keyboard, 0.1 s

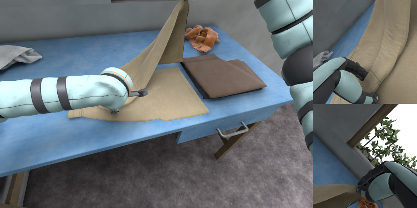R 97 136 537, -8 97 25, -28 -26 92, 0, tips 15 37 102, 18 49 106, 5 46 104. L -126 413 324, 0 100 0, 54 0 -84, 38, tips 13 -15 105, 18 -65 105, 3 -67 105. Base. Head -11 34. Camera 1232, 4 77 64, 100 -6 0

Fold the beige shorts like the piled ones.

L> x21 thumb 1 -11 -4 index 0 7 -2 middle 0 4 -1
